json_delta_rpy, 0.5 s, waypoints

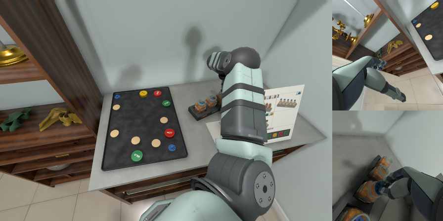R 369 -713 143, 0 0 -100, -35 -94 0, 5, tips 13 29 105, 20 46 106, 6 47 105, -8 35 50. L 380 227 321, 0 0 -100, -100 0 0, 81, tips 13 10 103, 18 -89 104, 3 -89 105, -11 -90 102. Base. Head -39 49. Camera 115 -51 639, 51 -41 -75, -63 -78 0

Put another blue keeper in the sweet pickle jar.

{"right": {"position": {"x": -0.2, "y": 0.0, "z": -6.7}, "rotation": {"roll": 0.0, "pitch": -0.1, "yaw": 0.0}, "grip": 0.00, "thumb": {"thumb_x": 0.9, "thumb_y": 7.1, "thumb_z": -2.0}, "index": {"index_x": -1.1, "index_y": -4.5, "index_z": -1.6}, "middle": {"middle_x": -0.1, "middle_y": -2.6, "middle_z": -1.0}, "ring": {"ring_x": 0.0, "ring_y": 0.0, "ring_z": -0.1}}, "left": {"position": {"x": -0.4, "y": 0.4, "z": 0.0}, "rotation": {"roll": -0.1, "pitch": 0.0, "yaw": 0.0}}, "base": {"forward": -0.1, "left": -0.1, "turn_left": 0.0}, "head": {"pan": 0.1, "tilt": 0.0}}
